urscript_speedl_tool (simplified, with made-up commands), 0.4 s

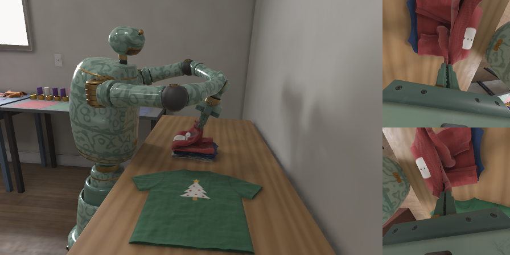R 60 331 1073, -32 94 9, 94 33 -11, 2. L 72 328 1214, -32 95 3, -94 -32 10, 3. Base. Camera 501, 1 30 95, 100 -5 0

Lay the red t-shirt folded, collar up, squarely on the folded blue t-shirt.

right: speedl(in_tool([-0.002, 0.084, 0.050, 0.17, 0.01, 0.00]), a=5)
right: rq_move(253)
left: speedl(in_tool([-0.001, -0.084, 0.054, -0.19, 0.01, 0.00]), a=5)
left: rq_move(252)
set_base([0.000, 0.000, 0.000])
